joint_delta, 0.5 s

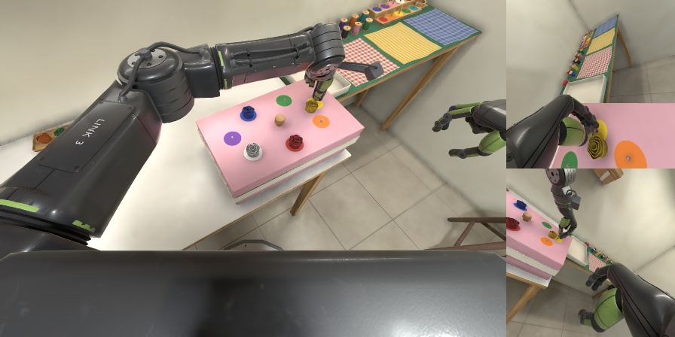R joints 119 120 -107 132 84 -54 -3, 343 -419 218, 26 1 -96, 93 25 26, 43, tips 15 18 124, 24 76 125, 6 76 125, -10 40 66, -21 39 59. L joints 85 -10 -89 64 54 -66 56, 542 -189 149, 1 0 -100, -91 41 -1, 0, tips 14 -50 122, 23 -52 125, 6 -56 123, -10 -40 63, -21 -39 57. Torso joints 400. Base. Head 0 62. Camera 86 -4 569, 47 0 -88, 0 -100 0

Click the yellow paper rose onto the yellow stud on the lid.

R500499499499500500500501t500500500i500500500m500500500r500500500l500500500 L488497494493491509502501t501500500i501502500m500499501r500499495l500499497 B500500500
